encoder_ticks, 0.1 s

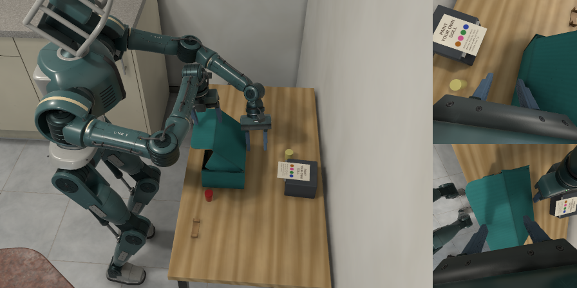R joints 85 14 -81 99 76 -97 -7, 445 4 231, 19 -1 -98, 98 -1 19, 76. L joints 78 8 -95 42 112 -57 -63, 623 2 100, 9 -49 -86, -100 -6 -7, 50. Torso joints 420. Base. Camera 605 -1126 1346, -8 67 -74, 100 9 -3
3018,2213,1124,3174,2910,940,1969,76,2936,2142,968,2527,3321,1401,1329,50,420,0,0,2048

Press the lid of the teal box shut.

3000,2214,1110,3168,2889,958,1964,81,2937,2154,964,2553,3315,1408,1344,50,420,0,0,2048
